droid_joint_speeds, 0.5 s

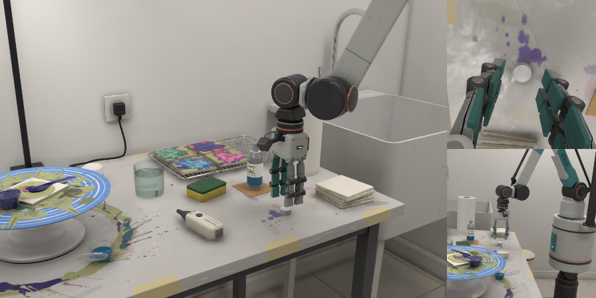R joints -23 37 155 0 90 -61, 509 200 56, 0 0 -100, 99 -10 0, 50. Torso joints 77. Camera -336 911 534, 80 -50 -32, -53 -85 0

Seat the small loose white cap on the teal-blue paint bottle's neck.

[0.00, 0.14, 0.14, 0.00, 0.00, 0.00, 0.65, 0.000]
